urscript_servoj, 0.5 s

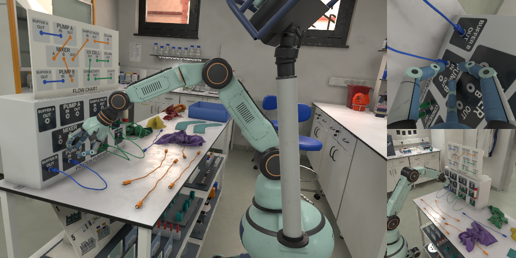R joints -16 22 83 1 23 12, 658 203 111, 60 23 -76, 79 -5 61, 36, tips 0 -23 146, 21 12 147, -25 17 147. Torso joints 145. Base. Camera 10 928 455, 27 -93 -25, -95 -29 8
servoj([-0.2846, 0.3846, 1.4569, 0.0214, 0.4093, 0.2169])
rq_move(191)
set_thumb([0.000, -0.023, 0.146])
set_index([0.021, 0.012, 0.147])
set_middle([-0.025, 0.017, 0.147])
set_torso([0.145])
set_base([0.000, 0.000, 0.0000])

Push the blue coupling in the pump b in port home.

servoj([-0.3217, 0.3461, 1.8186, 0.3083, -0.3258, 0.5008])
rq_move(197)
set_thumb([0.000, -0.024, 0.146])
set_middle([-0.021, 0.013, 0.146])
